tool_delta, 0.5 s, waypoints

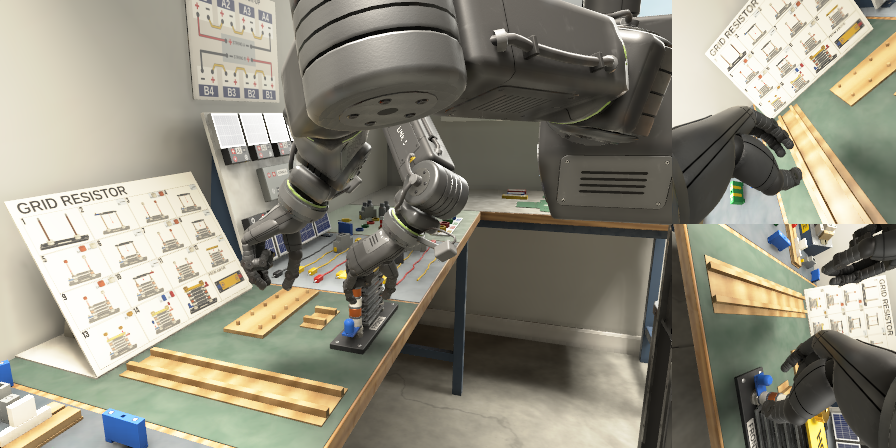R 46 275 710, 2 91 41, -99 8 -12, 25, tips 13 13 104, 12 65 105, 5 37 61, -8 35 53, -18 33 47. L -88 217 626, 0 100 0, 92 0 -39, 22, tips 13 -23 104, 20 -58 105, 5 -56 105, -9 -34 55, -18 -33 50. Base. Camera 378, 0 22 98, 100 2 0

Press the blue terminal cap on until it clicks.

R374472465500521518501t500500500i500500500m500500502r500499503l500500502 L588542558500513500504t500503501i500499501m500498501r500500500l500501500 B500500500
